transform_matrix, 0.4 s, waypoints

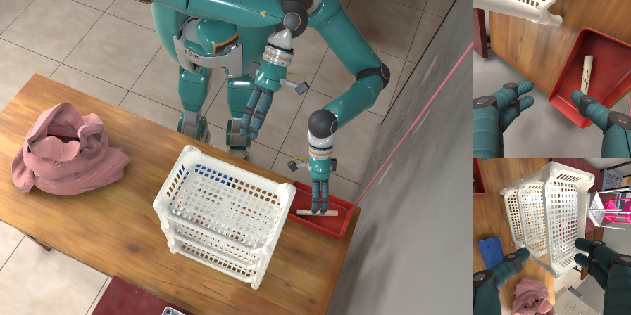R 467 166 420, 64 -18 -75, 72 -20 67, 60, tips 0 -40 146, 12 38 146, -12 38 147. L 495 363 128, 54 14 -83, -84 -4 -55, 50, tips 0 34 145, 12 -33 147, -12 -33 147. Base. Camera 975 179 1222, -47 -4 -88, -15 99 3
right matrix: 0.268 0.718 0.642 0.467 0.963 -0.202 -0.177 0.166 0.003 0.666 -0.746 0.420; gripper: 0.060; thumb: 0.000 -0.040 0.146; index: 0.012 0.038 0.146; middle: -0.012 0.038 0.147
left matrix: 0.108 -0.838 0.536 0.495 -0.990 -0.038 0.139 0.363 -0.097 -0.545 -0.833 0.128; gripper: 0.050; thumb: 0.000 0.034 0.145; index: 0.012 -0.033 0.147; middle: -0.012 -0.033 0.147
base: 0.000 0.000 0.000

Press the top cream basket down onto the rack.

done
